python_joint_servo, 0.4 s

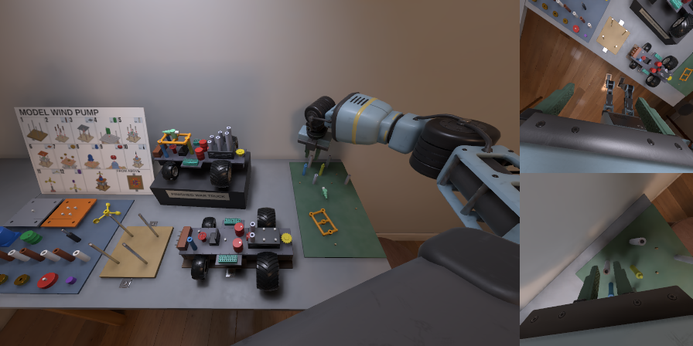R joints 109 42 -94 61 -102 76 -109, 651 -414 69, 13 -17 -98, -76 -65 1, 26. L joints 157 46 -84 105 -50 114 -110, 367 225 464, 0 0 -100, 0 -100 0, 110. Torso joints 408. Base. Head -20 45. Camera 189 -28 536, 66 -24 -71, -34 -94 0
right.servo_j([1.910, 0.732, -1.633, 1.068, -1.789, 1.334, -1.897])
right.gripper.move(0.026)
left.servo_j([2.748, 0.807, -1.462, 1.839, -0.875, 1.997, -1.925])
left.gripper.move(0.110)
torso.move(0.408)
base.move(0.000, 0.000, 0.000)
head.move(-0.348, 0.785)

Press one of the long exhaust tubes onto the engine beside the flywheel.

right.servo_j([1.895, 0.732, -1.631, 1.061, -1.787, 1.316, -1.901])
